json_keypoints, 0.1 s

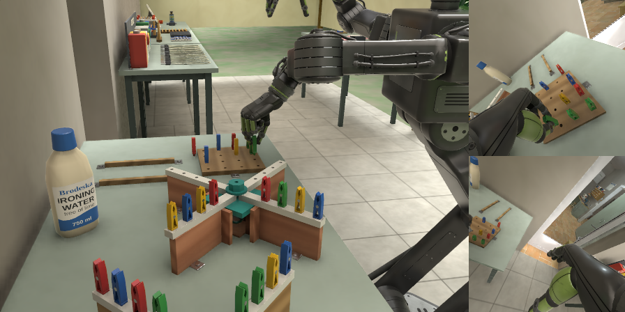R 353 -384 383, -1 0 -100, 100 0 -1, 96, tips 15 -12 123, 21 106 124, 4 106 125, -13 107 122, -28 104 102. L 468 -25 71, 1 -1 -100, -97 -23 -1, 0, tips 15 -36 124, 16 -56 125, 6 -44 69, -10 -40 61, -21 -40 55. Base. Camera 506 1062 464, 1 -93 -38, -100 -2 0
{"right": {"points": [353.4, -384.0, 503.2, 294.8, -383.7, 383.5, 410.8, -383.7, 382.9], "thumb": [14.9, -12.1, 123.1], "index": [21.1, 105.7, 124.2], "middle": [3.9, 106.3, 125.3], "ring": [-12.5, 106.7, 121.6], "little": [-28.2, 104.4, 102.2]}, "left": {"points": [466.7, -24.2, 190.9, 458.2, -27.3, 70.9, 477.6, -22.7, 71.0], "thumb": [15.1, -36.3, 123.6], "index": [16.3, -56.5, 124.9], "middle": [6.3, -43.9, 68.7], "ring": [-9.5, -39.9, 60.7], "little": [-21.1, -39.5, 55.0]}, "base": [0.0, 0.0, 0.000]}

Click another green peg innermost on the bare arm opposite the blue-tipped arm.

{"right": {"points": [353.2, -384.0, 502.8, 294.6, -383.8, 383.1, 410.6, -383.7, 382.6], "thumb": [14.9, -12.0, 123.1]}, "left": {"points": [485.8, 29.5, 212.9, 477.4, 25.5, 92.9, 496.5, 32.4, 93.0], "thumb": [17.0, -53.1, 117.3], "index": [18.9, -41.3, 118.3], "middle": [6.3, -43.9, 66.6], "ring": [-9.6, -40.0, 59.4], "little": [-20.8, -39.5, 54.2]}, "base": [0.1, 0.0, 0.000]}
